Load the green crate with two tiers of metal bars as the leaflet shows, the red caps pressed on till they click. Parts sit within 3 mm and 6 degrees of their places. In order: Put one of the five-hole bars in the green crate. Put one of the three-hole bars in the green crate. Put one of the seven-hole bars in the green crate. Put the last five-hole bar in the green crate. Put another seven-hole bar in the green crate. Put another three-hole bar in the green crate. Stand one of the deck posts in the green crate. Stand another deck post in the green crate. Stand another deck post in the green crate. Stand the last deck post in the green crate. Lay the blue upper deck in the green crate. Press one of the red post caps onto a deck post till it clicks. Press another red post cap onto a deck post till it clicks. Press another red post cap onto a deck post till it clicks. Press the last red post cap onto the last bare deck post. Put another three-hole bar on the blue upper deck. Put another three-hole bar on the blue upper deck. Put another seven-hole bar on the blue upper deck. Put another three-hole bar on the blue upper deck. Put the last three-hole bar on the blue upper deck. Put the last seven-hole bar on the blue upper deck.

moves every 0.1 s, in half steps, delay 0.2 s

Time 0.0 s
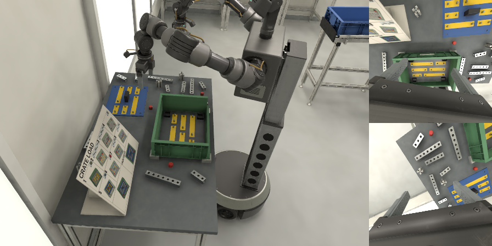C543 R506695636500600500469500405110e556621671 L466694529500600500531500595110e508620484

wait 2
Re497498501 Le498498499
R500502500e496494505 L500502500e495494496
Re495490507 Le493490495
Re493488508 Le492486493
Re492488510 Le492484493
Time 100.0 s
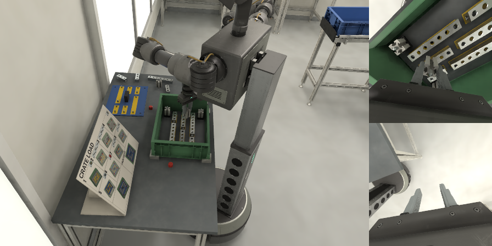C543 R584748682500600500517500598046e635647669 L520751540500600499422499437029e465656541

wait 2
B500500503
B499500510
B497500521
B495500532
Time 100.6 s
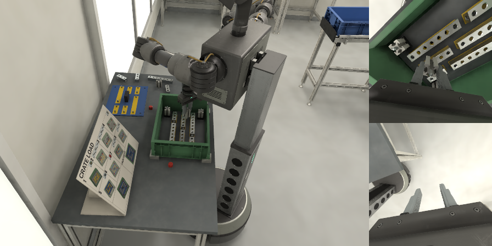C543 R583748682500600500516500599046e634647669 L520751539500600499423499436029e465655539

R497498497 L499500497 B494500543
B493500552
R496498498 L499500497 B492500560
B491499567
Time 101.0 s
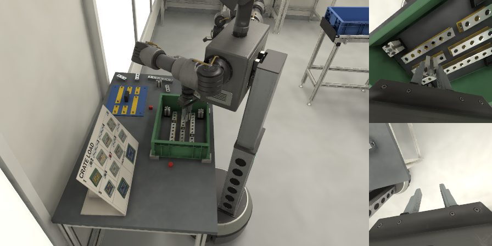C543 R565748680500600500504500600046e617647674 L520751531500600499431499427029e465656524

B490499572
B490499576
B490499578
R499500497 B489499579
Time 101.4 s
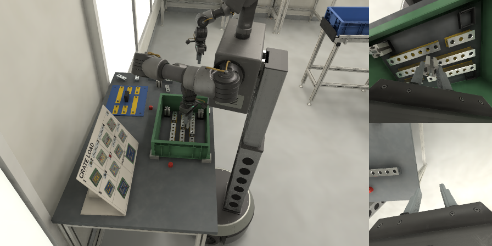C543 R534748671500600500483500599046e586647676 L522751516500600499448499414029e470656498

R498500499 B489499578
B490499577
B491499571
B491499565
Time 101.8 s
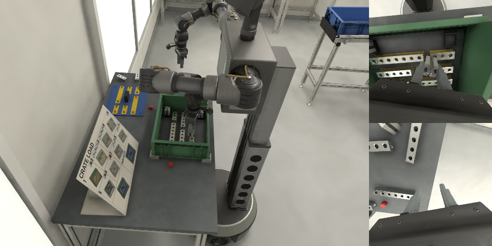C543 R503748654500600500460500592046e552647672 L528751501500600499470500405029e482656471

R502500501 B492499559
B493499551
B495500541
R502500501 B496500531
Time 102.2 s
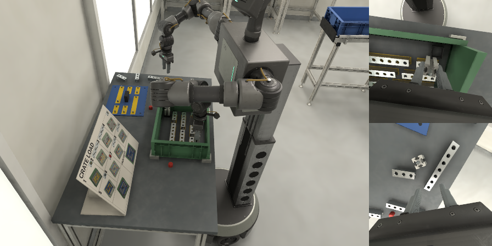C543 R483748637500600500444500583046e528647663 L535751490500600500487500401029e495656453

R501500503 B497500521
L499500502 B499500511
R503500503
hold
